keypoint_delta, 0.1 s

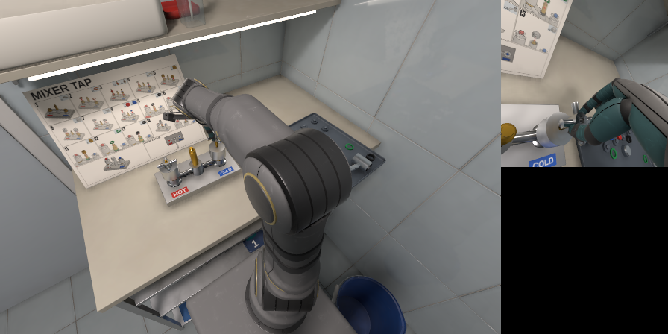R -104 447 503, 0 100 0, 23 0 97, 8, tips 13 25 104, 13 53 105, 6 38 52. Base. Head -34 50. Camera 592, 0 76 64, 100 0 0

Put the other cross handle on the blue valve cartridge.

R499506501503500507500500491t501516495i503484494m500500501 B500500500 E499500
